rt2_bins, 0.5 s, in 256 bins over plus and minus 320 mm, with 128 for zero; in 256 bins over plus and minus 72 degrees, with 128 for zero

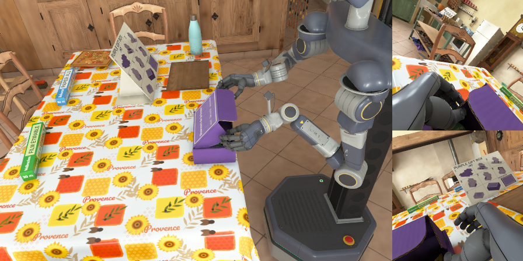R 443 -130 894, 70 53 -48, 68 -69 23, 53, tips 15 13 124, 21 81 126, 4 81 125, -12 81 122, -27 83 109. L 472 117 879, 89 -33 -30, -35 -94 0, 1, tips 16 -38 124, 21 -55 126, 4 -53 124, -12 -57 121, -27 -52 109. Base. Camera 539 967 1593, 3 -78 -62, -100 3 -8

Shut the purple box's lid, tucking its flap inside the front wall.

0 126 127 159 67 132 182 114 128 128 128 128 128 128 128 128 128 128 128 128 128 128 128 128 128 128 128 128 128 255 128 128 128 128 128 128 128 128 128 128 128 128 128 128 128 128 128 128
